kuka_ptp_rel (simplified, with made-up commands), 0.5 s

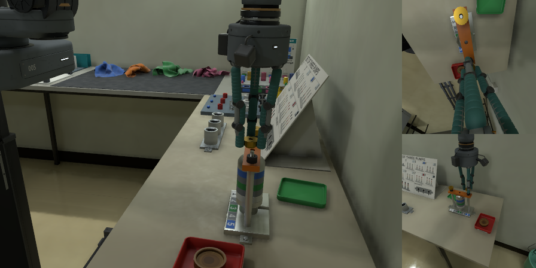R joints 11 -1 47 80 -17 62 -149, 646 -110 202, -1 0 -100, 85 53 -1, 29. Torso joints 863. Base. Camera 658 -694 429, -17 92 -36, 98 18 1

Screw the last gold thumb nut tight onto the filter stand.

PTP_REL {A1 0.06, A2 -0.43, A3 1.14, A4 -1.36, A5 -0.32, A6 0.28, A7 -2.31}
GRIP(20.4)
